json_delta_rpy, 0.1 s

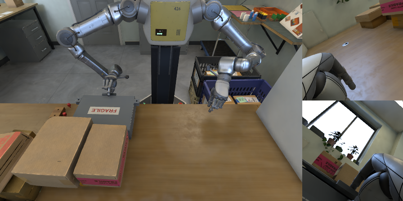R 438 -336 89, 86 -1 -51, 51 -1 86, 9, tips 16 33 134, 16 70 136, 7 47 80, -11 43 72. L 527 213 94, 13 -23 -96, -98 12 -16, 16, tips 15 -28 134, 16 -73 136, 7 -47 80, -11 -43 72. Base. Camera 1099 -71 682, -72 -3 -69, -3 100 -1

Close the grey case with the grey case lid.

{"right": {"position": {"x": -2.7, "y": 0.2, "z": 0.0}, "thumb": {"thumb_x": -0.2, "thumb_y": -0.9, "thumb_z": 0.0}}, "left": {"grip": 0.16}}
